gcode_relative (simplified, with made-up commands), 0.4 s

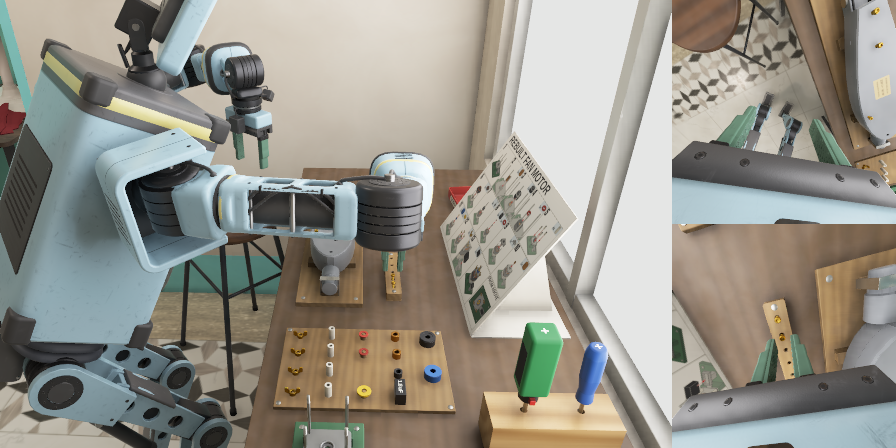R 494 -288 45, -2 0 -100, -80 60 1, 20. L 371 99 186, 0 0 -100, 24 -97 0, 75. Base. Camera -176 -1043 716, 50 71 -49, 82 -57 0

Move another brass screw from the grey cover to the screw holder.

T1 G91 G1 X-19.9 Y47.1 Z45.6 A-0.3 B-0.2 C-2.5 S19.6
